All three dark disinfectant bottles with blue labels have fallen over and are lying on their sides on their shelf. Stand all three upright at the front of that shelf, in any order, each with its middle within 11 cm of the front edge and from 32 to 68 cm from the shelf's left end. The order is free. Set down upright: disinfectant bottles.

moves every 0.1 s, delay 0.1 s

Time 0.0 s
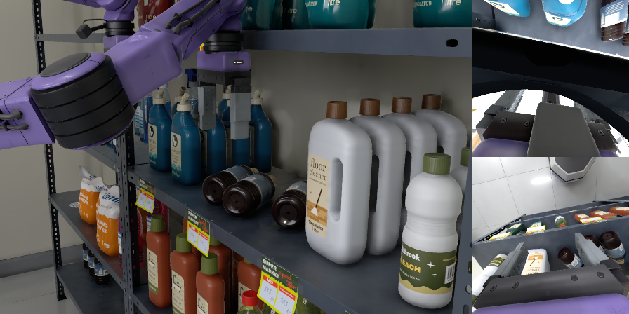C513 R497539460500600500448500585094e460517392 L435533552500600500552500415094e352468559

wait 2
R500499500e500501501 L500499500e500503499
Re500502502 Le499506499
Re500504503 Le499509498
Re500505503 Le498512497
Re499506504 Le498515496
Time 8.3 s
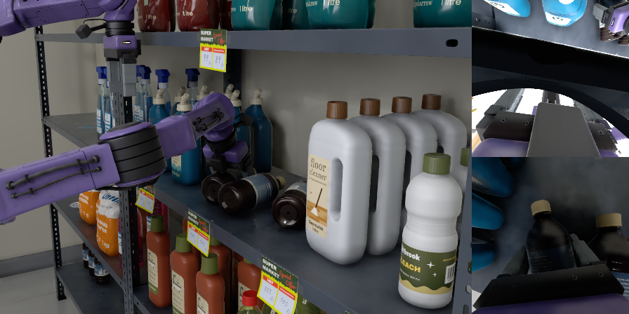C513 R504590547525589539585500447075e462545447 L435533552500600500552500415094e353497551

hold
R500499499500500500460
R500499500500500500460
R500499500500500500460
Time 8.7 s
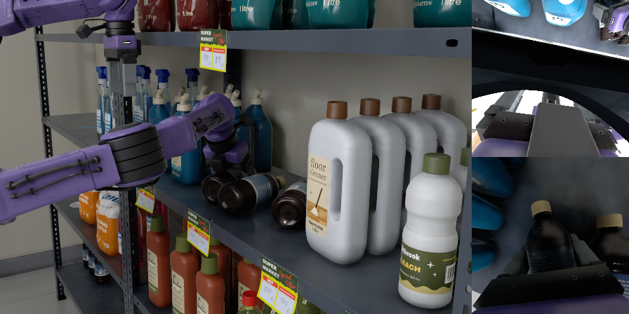C513 R504590548525588540585500447075e462546447 L435533552500600500552500415094e353497551

R500499500500500500490
R500500500500500499490
R500500499500500499490
R500500499500500500490
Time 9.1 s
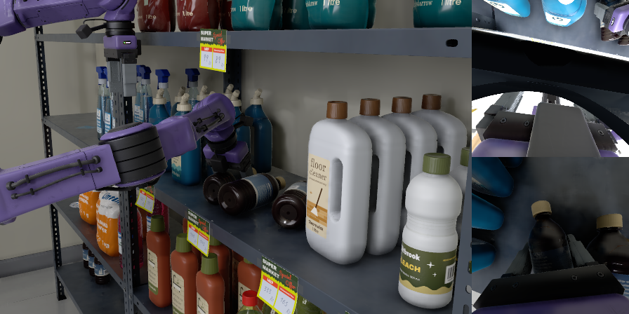C513 R504590548525588540585500447066e462546447 L435533552500600500552500415094e353497551

R500500499500500500490
R499494500502500499490
R498484500505502497490
R496476500510503493500
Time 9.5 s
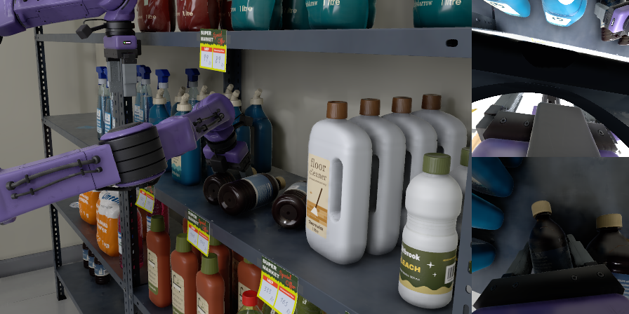C513 R504590548525588540585500447064e462545446 L435533552500600500552500415094e353497551

R494473499514505491500
R492475498516506489500
R491478498517506488500
R491480498517506487500
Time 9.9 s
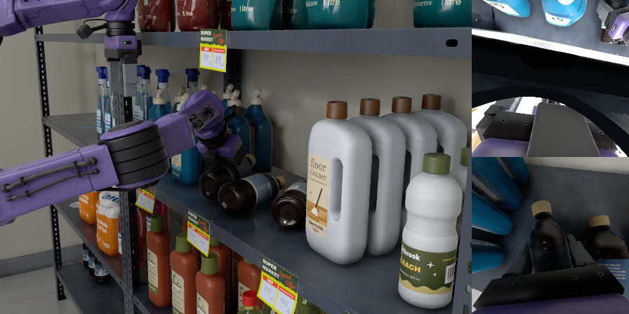C513 R502582548536579550582500442064e464543438 L435533552500600500552500415094e354497551

R490482498517506487500
R490482498517506487500
R489481497517506487500
R490481496516506486500
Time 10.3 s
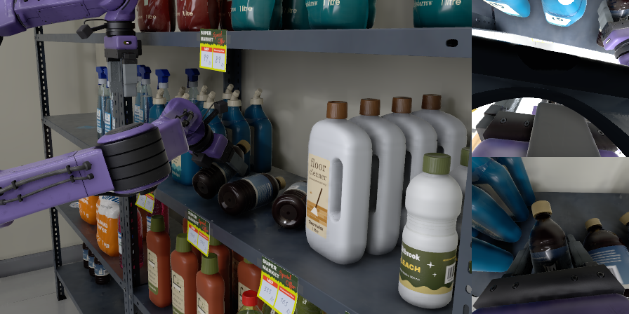C513 R500577547549563560578500437064e465543430 L436533552500600500552500415094e353497551

R490481496516506485500
R490482496516506485500
R490482495516506485500
R490482495516506484500
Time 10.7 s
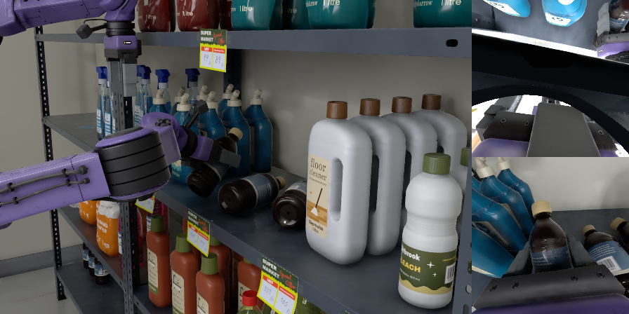C513 R497571546564538567572500431064e466544425 L436533552500600500552500415094e353497551

R490482495515506484500
R490484495515507483500
R490486494515507483500e502510508
R489488494515507483500e501509513
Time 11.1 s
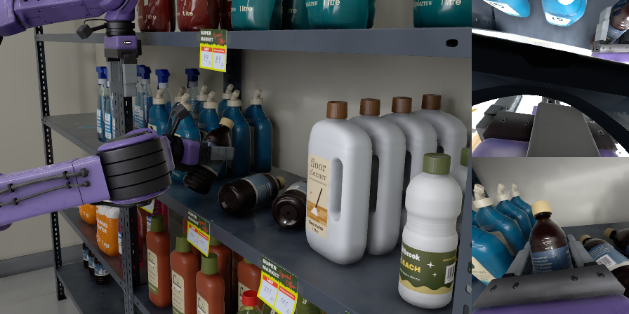C513 R494565544574512566567500426064e466546426 L436533552500600500552500415094e354497551

R489489494514506483500
R489491494514506482500
R488493494513506482500
R488495494512506483500
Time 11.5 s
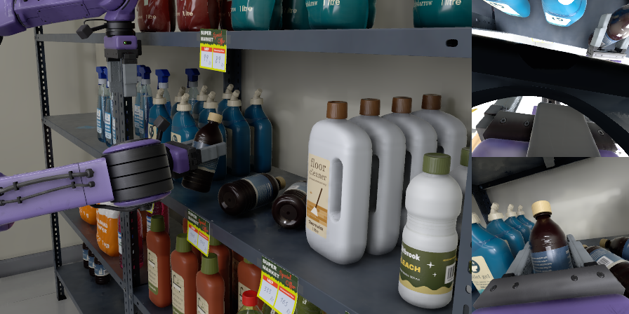C513 R490562542579486560561500421064e466548430 L436533552500600500552500415094e353497551

R488496494511506484500
R489498494510506485500
R490499494509505486500
R493500495507504490500
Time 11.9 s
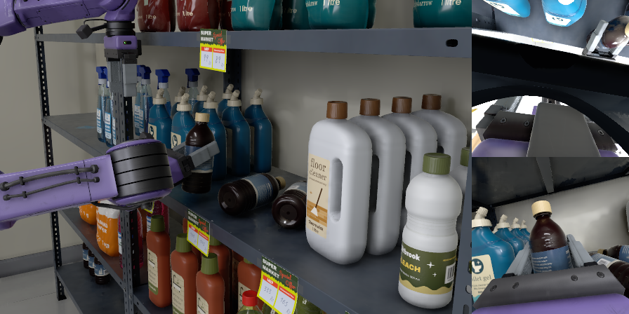C513 R486560540577463552556500417064e466550436 L436533552500600500552500415094e353497551

hold
R498499499
R499498500500501499500
hold
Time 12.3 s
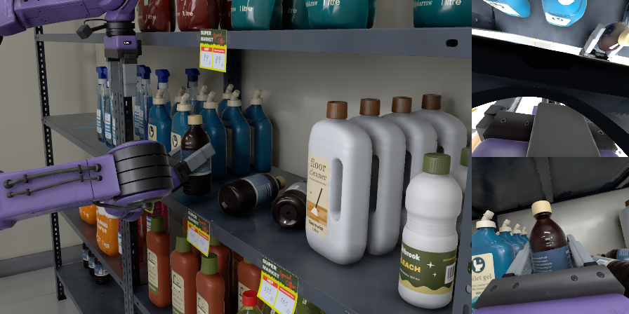C513 R484561539575454547553501415064e465551440 L436533552500600500552500415094e353497551

hold
R500502500
R500505500501500500500
R500508500502500501500
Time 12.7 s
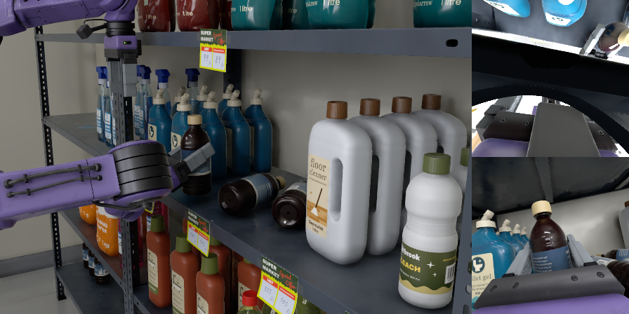C513 R484561539575453546552500415064e465551440 L436533552500600500552500415094e353497551

R499508500
R499507500
R499505500
hold
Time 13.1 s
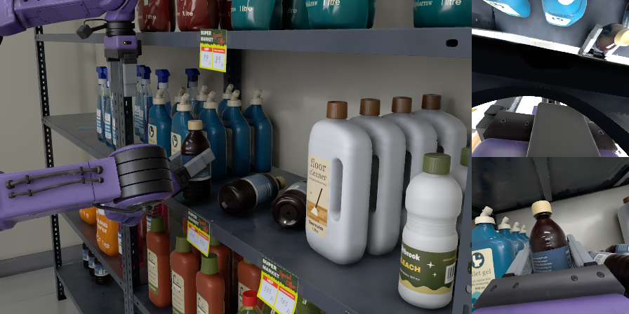C513 R484564539576453546552502415064e465553441 L436533552500600500552500415094e353497551

hold
hold
hold
R500499500
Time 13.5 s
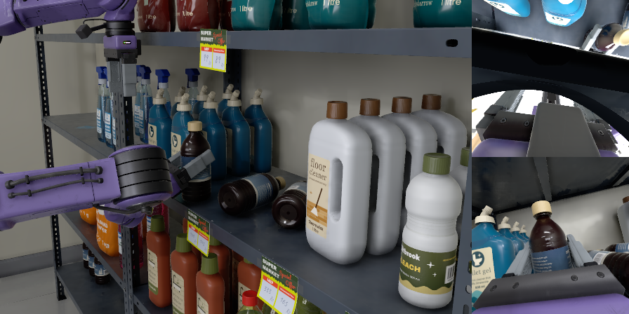C513 R484564539576453545552502415064e465553442 L435533551500600500552500415094e353497551

hold
hold
hold
hold
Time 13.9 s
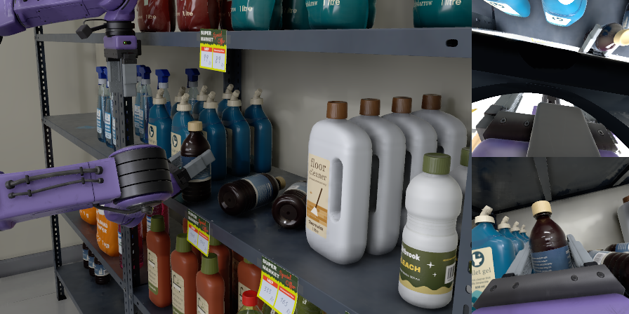C513 R484564539576453545552502415064e465553442 L435533552500600500552500415094e353497551

hold
hold
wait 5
R500500500500500500524
hold
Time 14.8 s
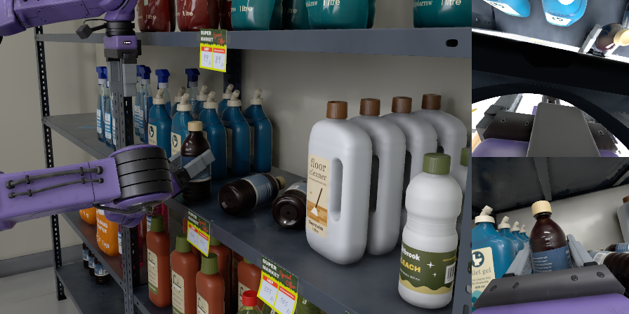C513 R484564539576453545552502415064e465553442 L435533552500600500552500415094e353497551

hold
hold
hold
hold
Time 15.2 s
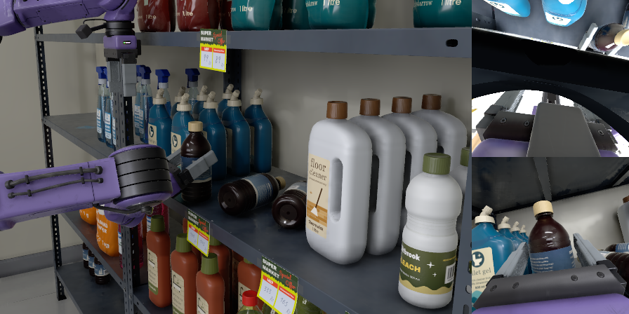C513 R484564539576453545552502415088e465553442 L435533552500600500552500415094e353497551

R498500499
R487500491499499501500
R475502481498498503500
R468502469493496510500
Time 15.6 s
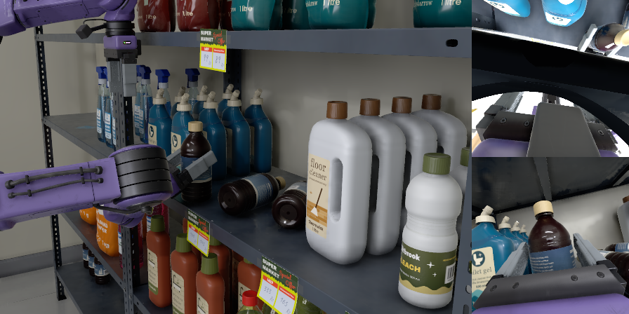C513 R483565538576454546553502415088e465553441 L435533552500600500552500415094e353497551

R469503461489494517500
R480502459484492522500
R494503460481491525500
R509504464478492527500
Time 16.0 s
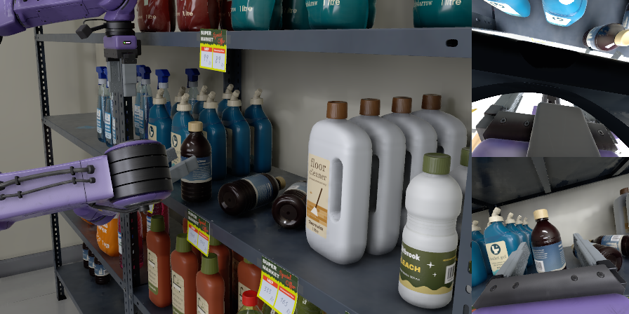C513 R473566527579472555558502418088e466549428 L435533552500600500552500415094e353497551

R520505468477492527500
R527505474477493527500
R532505480477493527500
R535505488477493527500
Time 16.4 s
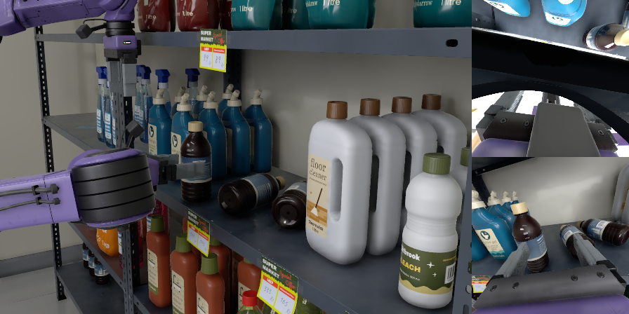C513 R479567515576512564564499423088e463546402 L435533551500600500552500415094e353497551

R539504495478493527500
R542502502479494524500
R543501508481496521500e505487523
R540501512485497517500
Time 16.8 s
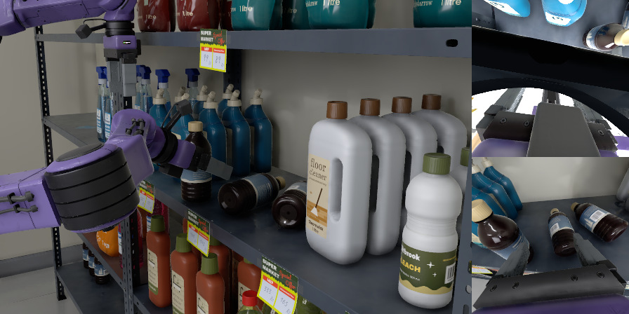C513 R493569512562550560570499428088e460543396 L435533551500600500552500415094e353497551

R535502513488498513500
R523501509492499508500
hold
R503500501
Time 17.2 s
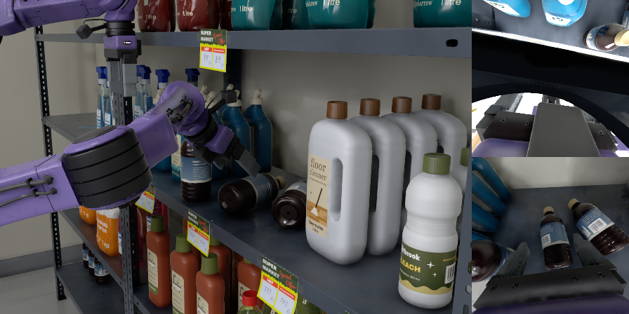C513 R505569516550569552572500430088e462540405 L435533552500600500552500415094e353497551

hold
hold
hold
R505508504497500503500
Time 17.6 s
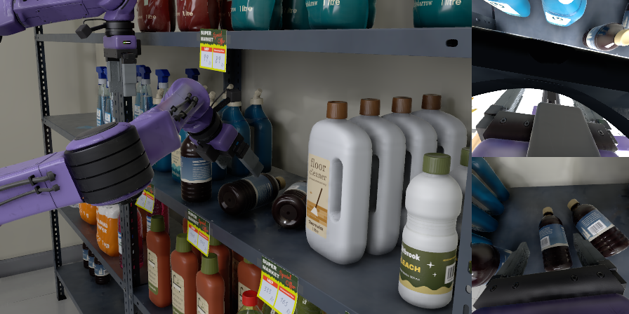C513 R506569517550570551572500430088e462539407 L435533551500600500552500415094e353497551

R509516507493499506500
R514525511490498510500
R516529514488498511500
R517531516488498511500
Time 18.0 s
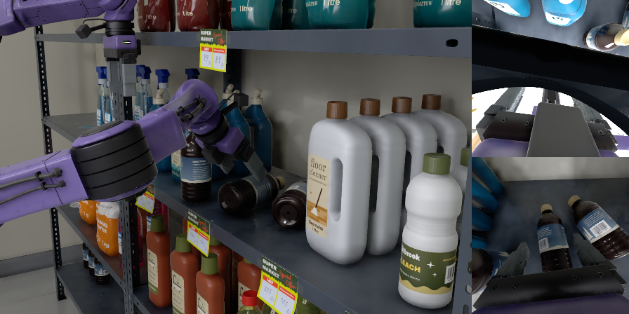C513 R508573519545576547572500431088e463539412 L435533551500600500552500415094e353497551

R516530517490498510500
R514527516492498507500
R512524514495499505500
R511519512
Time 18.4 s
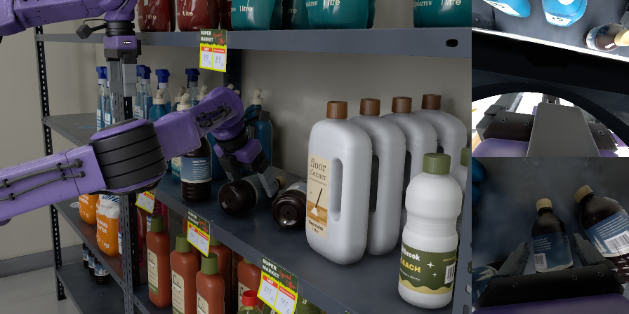C513 R514584524534586538574500433088e465541425 L435533552500600500552500415094e353497551

R509515510498500501500
R506509506
hold
hold
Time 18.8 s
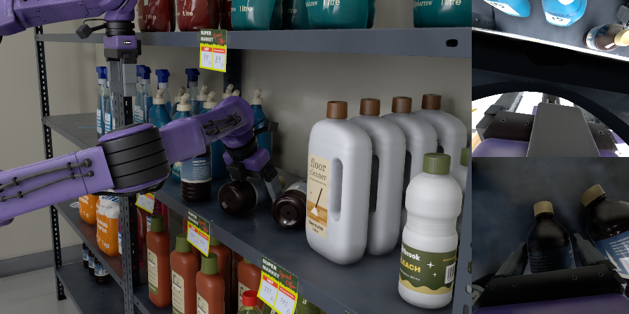C513 R517590528532588535574500433088e465543432 L435533552500600500552500415094e353497551

hold
R500500500500500500460
R500500500500500500460
R500500500500500500460
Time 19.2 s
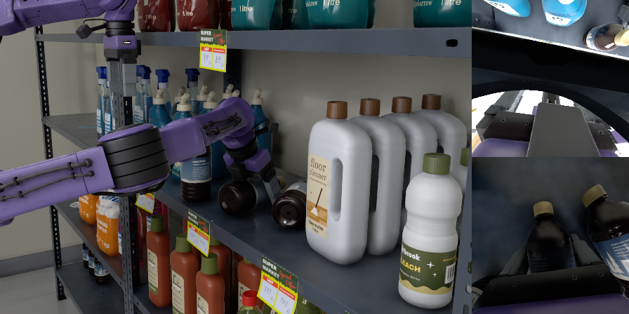C513 R517590528532588535574500433076e465544433 L435533552500600500552500415094e353497551

R500500500501500500490
R500500500501500500490
R500500500500500500490
R500500500500500500490
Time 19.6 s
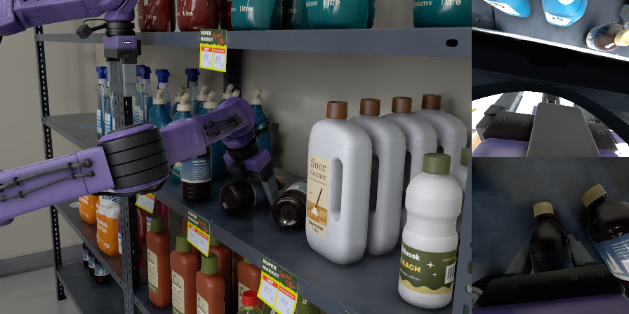C513 R517590528531588535574500433065e465544432 L435533552500600500552500415094e353497551

R500500500500500500490
R500498500501500499500
R498488500504501496500
R497478499508502493500
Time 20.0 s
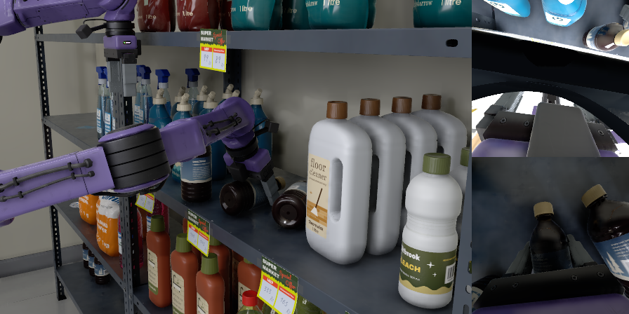C513 R517590528531588535574500433063e465544432 L435533552500600500552500415094e353497551

R495472497512503489500
R493471495514504487500
R491475495515504485500
R491477495516504484500
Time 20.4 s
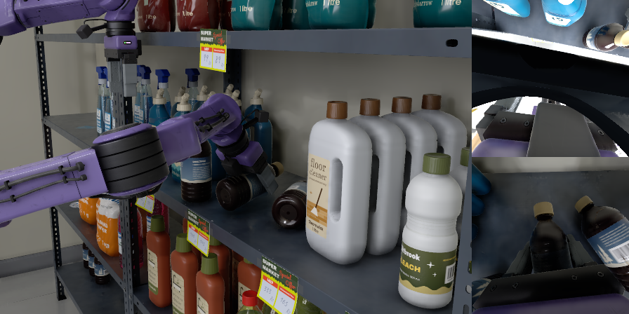C513 R516582527545577545572500430063e465542424 L436533552500600500552500415094e353497551

R490480495516504484500
R490480495517504483500
R490479494516504483500
R490479494516504483500
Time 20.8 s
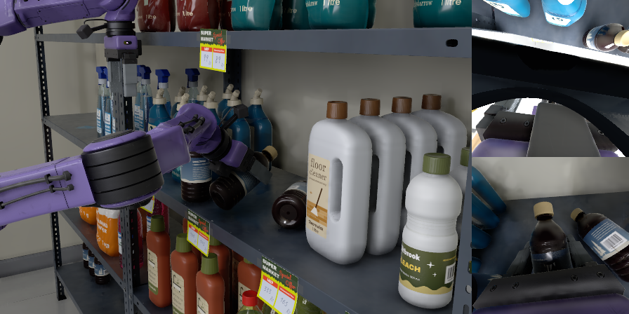C513 R514575525561557556568500426063e465543413 L436533552500600500552500415094e353497551

R490480494516504483500e500514483
R490480494516504482500e500514485
R490481493515504481500e500514488
R489480493515504481500
